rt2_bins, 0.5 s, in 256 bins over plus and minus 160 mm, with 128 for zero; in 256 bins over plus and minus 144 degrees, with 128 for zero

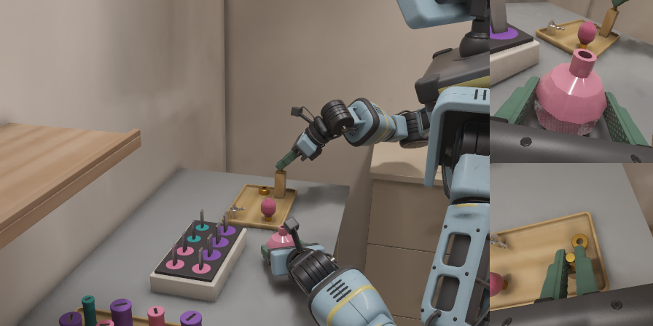R 550 -196 105, 69 10 -72, 14 -99 0, 10. L 430 118 36, 58 -76 -27, -79 -61 0, 75. Base. Camera 83 1128 660, 37 -85 -37, -92 -40 0

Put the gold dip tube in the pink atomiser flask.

0 128 128 174 128 128 128 255 128 128 128 128 128 128 104 128 128 128
